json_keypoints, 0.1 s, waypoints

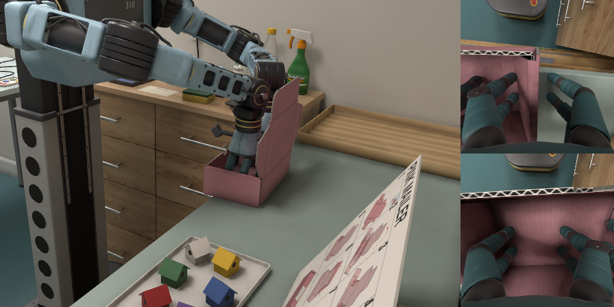R 460 36 817, 0 0 -100, -5 100 0, 68, tips 19 -42 131, 19 42 131, -19 41 131, -19 -42 131. L 438 178 825, 0 0 -100, -10 100 0, 45, tips 19 23 131, 19 -38 131, -19 -38 131, -19 24 131. Base. Camera 903 -867 1313, -44 81 -39, 87 49 5
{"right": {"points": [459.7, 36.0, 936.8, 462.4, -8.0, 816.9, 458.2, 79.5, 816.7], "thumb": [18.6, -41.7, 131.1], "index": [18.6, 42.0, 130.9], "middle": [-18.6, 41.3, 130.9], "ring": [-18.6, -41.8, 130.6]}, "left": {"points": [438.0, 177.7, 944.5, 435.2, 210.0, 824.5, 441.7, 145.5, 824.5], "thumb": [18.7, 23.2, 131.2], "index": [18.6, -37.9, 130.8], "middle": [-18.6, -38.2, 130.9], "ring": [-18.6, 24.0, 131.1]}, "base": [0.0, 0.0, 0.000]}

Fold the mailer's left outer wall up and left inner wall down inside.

{"right": {"points": [458.8, 35.1, 923.7, 462.0, -2.8, 804.3, 458.5, 69.5, 803.2], "thumb": [19.6, -41.7, 131.1], "index": [18.6, 38.1, 131.5], "middle": [-18.6, 40.1, 131.2], "ring": [-18.6, -42.2, 130.6]}, "left": {"points": [439.6, 177.4, 943.1, 436.9, 206.3, 823.1, 442.8, 148.6, 823.1], "thumb": [18.7, 16.7, 131.2], "index": [18.6, -36.7, 130.2], "middle": [-18.6, -36.2, 130.8], "ring": [-18.6, 17.6, 131.1]}, "base": [-0.2, 0.6, 0.000]}
